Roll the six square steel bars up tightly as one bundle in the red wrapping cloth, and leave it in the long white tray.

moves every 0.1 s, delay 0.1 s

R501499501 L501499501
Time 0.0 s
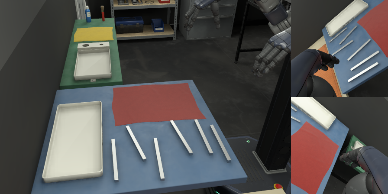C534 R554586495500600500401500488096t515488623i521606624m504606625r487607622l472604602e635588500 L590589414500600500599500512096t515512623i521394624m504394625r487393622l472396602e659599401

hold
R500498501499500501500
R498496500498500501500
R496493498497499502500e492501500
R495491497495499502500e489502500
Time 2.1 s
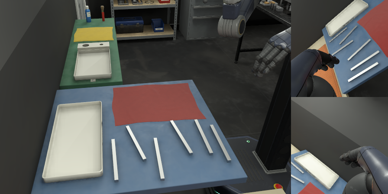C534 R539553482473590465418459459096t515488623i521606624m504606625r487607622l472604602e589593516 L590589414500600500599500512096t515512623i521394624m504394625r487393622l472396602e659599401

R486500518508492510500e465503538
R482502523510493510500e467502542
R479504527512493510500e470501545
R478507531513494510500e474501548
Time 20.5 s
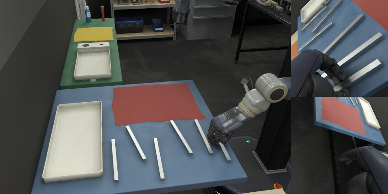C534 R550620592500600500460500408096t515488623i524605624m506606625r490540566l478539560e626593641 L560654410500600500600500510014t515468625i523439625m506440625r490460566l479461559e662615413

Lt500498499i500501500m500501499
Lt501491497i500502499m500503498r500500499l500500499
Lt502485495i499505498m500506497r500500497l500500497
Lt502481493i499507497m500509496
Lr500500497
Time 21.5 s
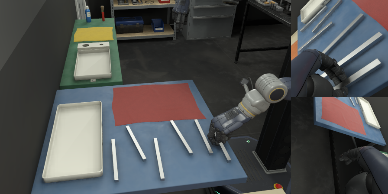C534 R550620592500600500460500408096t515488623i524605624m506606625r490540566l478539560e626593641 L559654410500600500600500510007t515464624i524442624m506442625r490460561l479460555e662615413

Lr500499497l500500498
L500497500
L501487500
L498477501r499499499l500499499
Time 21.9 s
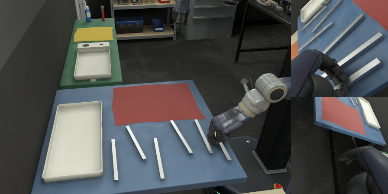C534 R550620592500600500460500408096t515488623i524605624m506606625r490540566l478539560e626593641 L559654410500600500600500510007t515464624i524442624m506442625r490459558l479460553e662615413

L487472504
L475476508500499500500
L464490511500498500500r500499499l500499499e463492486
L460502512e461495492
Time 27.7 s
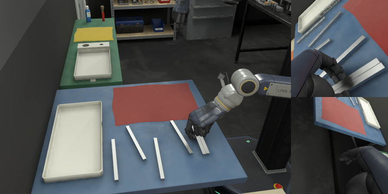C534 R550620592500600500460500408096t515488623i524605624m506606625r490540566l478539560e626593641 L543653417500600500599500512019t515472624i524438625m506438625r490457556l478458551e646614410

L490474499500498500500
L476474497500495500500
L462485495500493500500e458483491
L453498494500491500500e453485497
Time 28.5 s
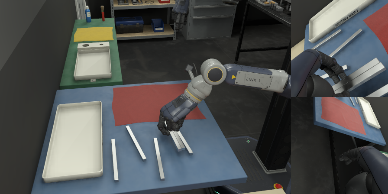C534 R550620592500600500460500408096t515488623i524605624m506606625r490540566l478539560e626593641 L518645415501600501596499527019t516472624i524438625m506438625r490457556l478458551e621605407

hold
hold
hold
hold
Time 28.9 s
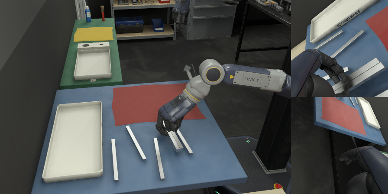C534 R550620592500600500460500408096t515488623i524605624m506606625r490540566l478539560e626593641 L518645415500600500596500528019t516472624i524438625m506438625r490457556l478458551e620605408

Li498510497
hold
hold
Lm499512494
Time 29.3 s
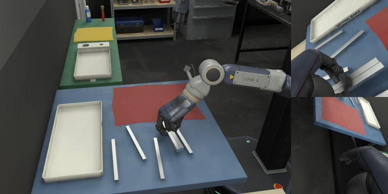C534 R550620592500600500460500408096t515488623i524605624m506606625r490540566l478539560e626593641 L518646415500600500596500528019t516472624i523438625m506438625r490457556l478458551e620605408

Lt501478493i499511496
hold
hold
hold
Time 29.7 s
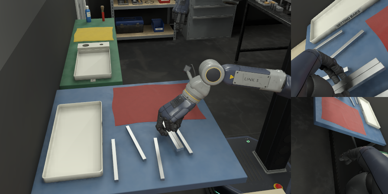C534 R550620592500600500460500408096t515488623i524605624m506606625r490540566l478539560e626593641 L518646415500600500596500528019t516472624i523438625m506438625r490457556l478458551e620605408

hold
hold
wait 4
L502506500t501475491i498511496m500513494
L502515500t502473490i498512496
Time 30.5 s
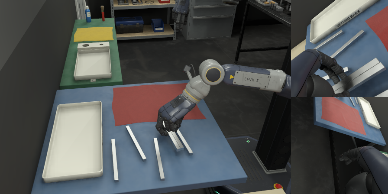C534 R550620592500600500460500408096t515488623i524605624m506606625r490540566l478539560e626593641 L518646415500600500596500528019t516472624i524438625m506439625r490457556l478458551e620605408

L502518500i498513495m500514493
L502516500t501479493i499510497m499511495
L502509501t500493498i500503499m499504498
Lt500501500i500499500m499499500
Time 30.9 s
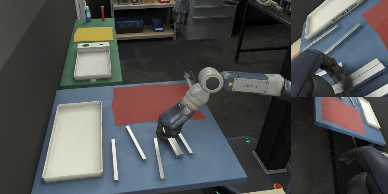C534 R550620592500600500460500408096t515488623i524605624m506606625r490540566l478539560e626593641 L518653415500600500596500528019t515472624i523439625m507438625r490457556l478458551e621608410

Lt500502500i500498500m500498500
L501500500t500503500i500497500m500497500
Lt500504500i500496500m500497500
Lm500497500
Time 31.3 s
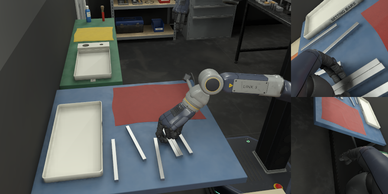C534 R550620592500600500460500408096t515488623i524605624m506606625r490540566l478539560e626593641 L518654415500600500596500528024t515474624i524436625m506436625r490457556l478458551e621609410

Lt500501500i500497500m500497500r500501502l500501501
L501498500t500501500i500496500m500496500r500502506l501502505
L501494500m500496500r500502504l500501503
L501490500t500503500i500495500m500495500r500503504l501502506
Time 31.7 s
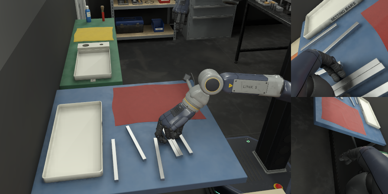C534 R550620592500600500460500408096t515488623i524605624m506606625r490540566l478539560e626593641 L518654415500600500596500528030t515477624i524432625m506432625r490458558l478459552e621609410

L503488500t500511500i500488500m500488500r500502504e499493495
L504488501t500518500i500481500m500481500
L508492502l500500502
L512498504i500491500m500491500r500500502
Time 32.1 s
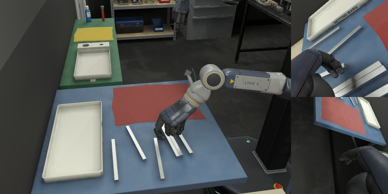C534 R550620592500600500460500408096t515488623i524605624m506606625r490540566l478539560e626593641 L519649415500600500596500528052t515486624i524420625m506420625r490461563l479461558e621606408

L511503503l500500501
L506506502r500499501
L502510501r500499501
L501512500t500493500i500504500m500504500
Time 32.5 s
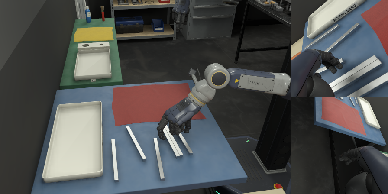C534 R550620592500600500460500408096t515488623i524605624m506606625r490540566l478539560e626593641 L522650416500600500596500528070t515496624i524411625m506411625r490461565l479461559e625608409

L501509500t500486500i500512500m500512500
L501505500m500512500
L501502500t500488500i500512500m500512500
Lt500501500i500500499m499500500
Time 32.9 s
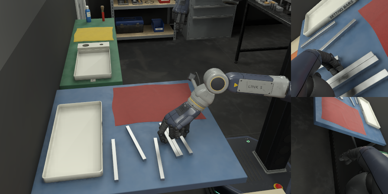C534 R550620592500600500460500408096t515488623i524605624m506606625r490540566l478539560e626593641 L522654416500600500596500528052t515486624i524419626m506419625r490460566l479461559e625610410

Lt501491499i499503499m500503499r500500499l500500499
Lt501481497i499507499m500506498r500500497l501500497
Lt502470493i499516498m500515496
Lt502474493r500500497l501499497
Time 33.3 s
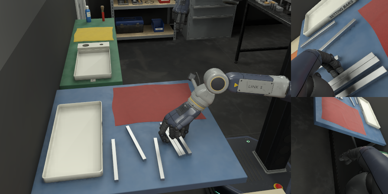C534 R550620592500600500460500408096t515488623i524605624m506606625r490540566l478539560e626593641 L523654416500600500596500528041t515480624i523424625m506424624r490460565l479461558e625610410

L501501500t502478493i499517496m499515496r500500497l501500497
Lt502477493
Lr500500497l500500498
L502500500r500500497l500500498
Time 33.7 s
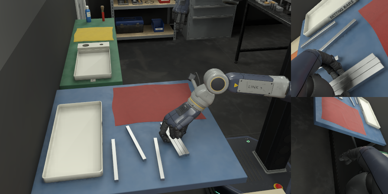C534 R550620592500600500460500408096t515488623i524605624m506606625r490540566l478539560e626593641 L522654416500600500596500528030t516473623i523428625m506428624r490460561l479461555e625610410

L502497500t502476492
L502493500m500513496r500499498l500499498
L501492500
Li499515497r499499499
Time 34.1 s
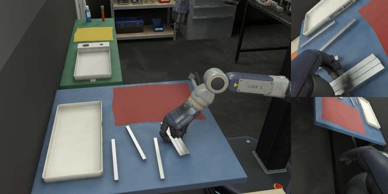C534 R550620592500600500460500408096t515488623i524605624m506606625r490540566l478539560e626593641 L523654416500600500596500528030t515474624i523429625m506429624r491460558l479461553e625610410

Lr499499499l500499499
L501499501
Lr500499499l500499499
Lr500499499
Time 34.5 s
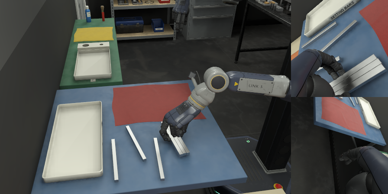C534 R550620592500600500460500408096t515488623i524605624m506606625r490540566l478539560e626593641 L522653416500600500596500528030t515475624i524429625m506429625r490459557l478459551e625610410

Lr500498499
hold
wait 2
L501488500
L501478501
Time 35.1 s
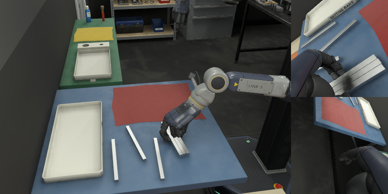C534 R550620592500600500460500408096t515488623i524605624m506606625r490540566l478539560e626593641 L522653416500600500596500528030t515475624i524429625m506429625r490457556l478459551e625610410

L499471509500501500500
L496471520500502500500
L491482537500503500500e480492501
L488495551500504500500e475496507
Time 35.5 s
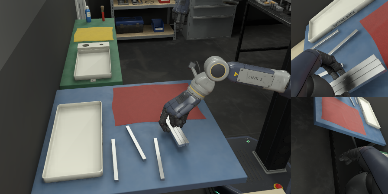C534 R550620592500600500460500408096t515488623i524605624m506606625r490540566l478539560e626593641 L521643420500600500596500527030t515475624i524430625m506429625r490457556l478459551e622607408

L486502558500506500500e472500513
L485503558500506500500e470500516
L486502557500505500500e469499518
L487501555500505500500i498515496e469498520
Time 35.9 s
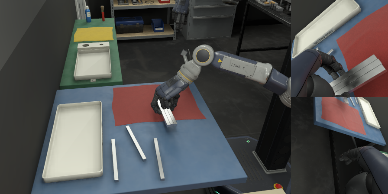C534 R550620592500600500460500408096t515488623i524605624m506606625r490540566l478539560e626593641 L515644444500600500598500519030t515475624i524430625m506429625r490457556l478459551e611606413

L488501550500505500500e472497520
L489501543500504501500e476497519
L492500533501503501500e482498515
L496500523e487498511
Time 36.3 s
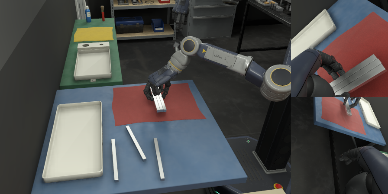C534 R550620592500600500460500408096t515488623i524605624m506606625r490540566l478539560e626593641 L510645466500600500599500512030t515475624i524430625m506429625r490457556l478459551e599605422

L499498511500501500500
hold
hold
hold
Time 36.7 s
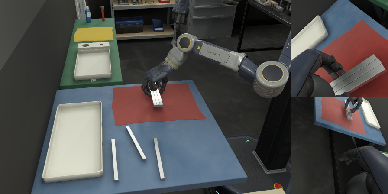C534 R550620592500600500460500408096t515488623i524605624m506606625r490540566l478539560e626593641 L509646473501600500599499510030t515475624i524430625m506429625r490457556l478459551e596605425

L501498500t503475492
hold
hold
hold
hold
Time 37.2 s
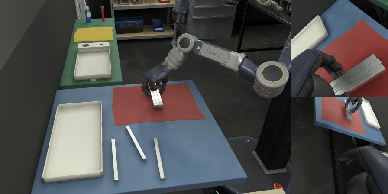C534 R550620592500600500460500408096t515488623i524605624m506606625r490540566l478539560e626593641 L509646473501600500599499510030t515475624i524430625m506429625r490457556l478459551e596605425

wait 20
L501502499
L501507499
L501511499
L501511499
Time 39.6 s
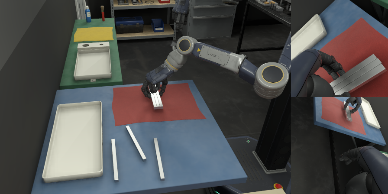C534 R550620592500600500460500408096t515488623i524605624m506606625r490540566l478539560e626593641 L508649473501600500599499510030t516475624i524430625m506429625r490457556l478459551e596606426

L501510499
L501508499t502481495i498512497m500509497
L501504499t500493499i499504499m500503499
Lt500501500i500499500m500499500
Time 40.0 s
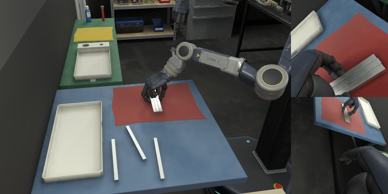C534 R550620592500600500460500408096t515488623i524605624m506606625r490540566l478539560e626593641 L508654472501600500599499510031t515475624i523429625m506429625r490457556l478459551e597608427

Lt500502500i501498500m500498500
Lt500503500i500497500m500497500
Lt500503500i500496500m500496500
Lt500506500i500496500m500495500r500502503l500500503
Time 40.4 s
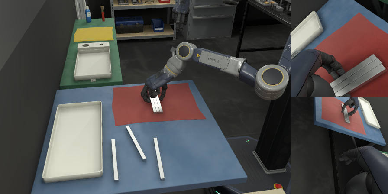C534 R550620592500600500460500408096t515488623i524605624m506606625r490540566l478539560e626593641 L508653472500600500599500510037t515478624i523427625m506427625r490457556l478459551e597608427

Lt500504500i500498500m500498500r500503504l500501503
Lr500502507l501502506
Lr500500504l500501503
Lr500500503l501502503
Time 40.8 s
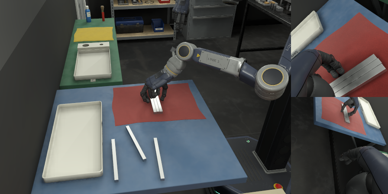C534 R550620592500600500460500408096t515488623i524605624m506606625r490540566l478539560e626593641 L508653472500600500599500510044t515482624i523424625m506424625r490460561l479460555e597608427

Lr500500502l501501503
Lr500500502l501501503
Lr500500502
Lr500500502
L501497500
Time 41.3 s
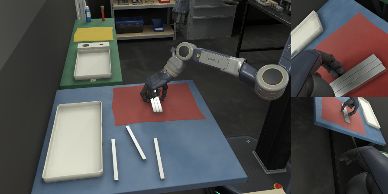C534 R550620592500600500460500408096t515488623i524605624m506606625r490540566l478539560e626593641 L508653472501600500599500510044t515483624i523424625m506424625r490459565l479461559e597608427

L501488500
L501477500
L502472499e494488495
L502473499e494487495
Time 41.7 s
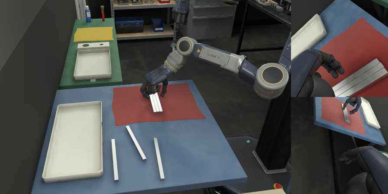C534 R550620592500600500460500408096t515488623i524605624m506606625r490540566l478539560e626593641 L508647472500600500599500510044t515483624i523424625m506424625r490459566l479461559e596606426

L501483499
hold
hold
hold
hold
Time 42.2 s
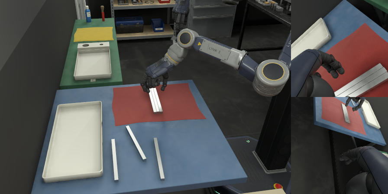C534 R550620592500600500460500408096t515488623i524605624m506606625r490540566l478539560e626593641 L508641472500600500599500510044t515483624i523424625m506424625r490459566l479461559e595603425

B505503500
B514509499
B524517499
B533523499
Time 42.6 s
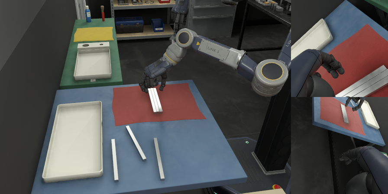C534 R548620590499600499460499408096t515488623i524605624m506606625r490540566l478539560e624593639 L506641470500600499599500510044t515483624i523424625m506424625r490459566l479461559e592603423

B541527498
B547531498
B551534498
B553535498
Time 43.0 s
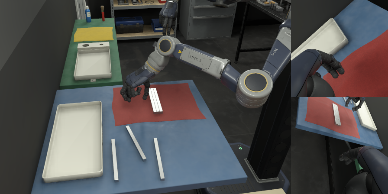C534 R530620575500600500460500408096t515488623i524605624m506606625r490540566l478539560e608593626 L487642455501600500600499510044t515483624i523424625m506424625r490459566l479461559e576603410

B553535497
B551534498
B547532498
B542528498
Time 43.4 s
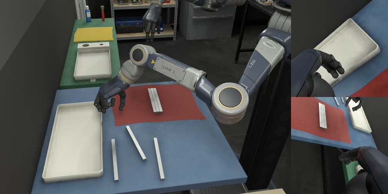C534 R511620560500600500459500409096t515488623i524605624m506606625r490540566l478539560e588593608 L468642441501600500600499509044t515483624i523424625m506424625r490459566l479461559e554603392

B535524498
B526518499
B517511500
B508505500
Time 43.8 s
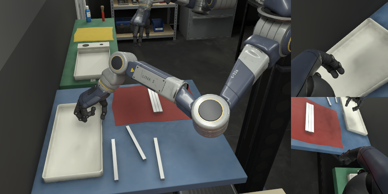C534 R497620548500600500459500409096t515488623i524605624m506606625r490540566l478539560e575593596 L453642429501600500600499508044t515483624i523424625m506424625r490459566l479461559e539603380

hold
L502498502
hold
hold
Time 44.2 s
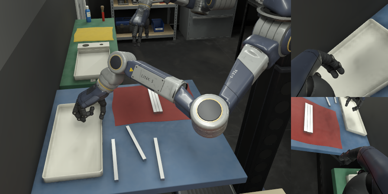C534 R496620547500600500459500409096t515488623i524605624m506606625r490540566l478539560e573593595 L452641428500600500600500508044t515483624i523424625m506424625r490459566l479461559e537603379

hold
hold
hold
hold
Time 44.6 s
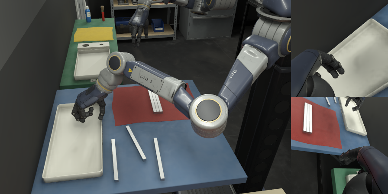C534 R495620547500600500459500409096t515488623i524605624m506606625r490540566l478539560e573593595 L452641428501600500600499508044t515483624i523424625m506424625r490459566l479461559e537603379

L507500492t500495500i500505500m500507500
L512502483500499500500m500510500
L518503473500498500500t500495500i500505500m500504500
L524503466500498500500t500496500i500505500m500504500
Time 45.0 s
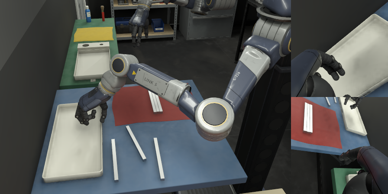C534 R496620547500600500459500409096t515488623i524605624m506606625r490540566l478539560e573593595 L454642425500600500600500509036t515479624i523427625m506429625r490459566l479461559e540604377

L529504459500498500500t500496500i500505500e538510478
L532505455500498500500t500496500e543509478
L530505457500498500500e542508483
L526504463500498500500t501488497i500506498m500505498r500500499l500499499e536507489
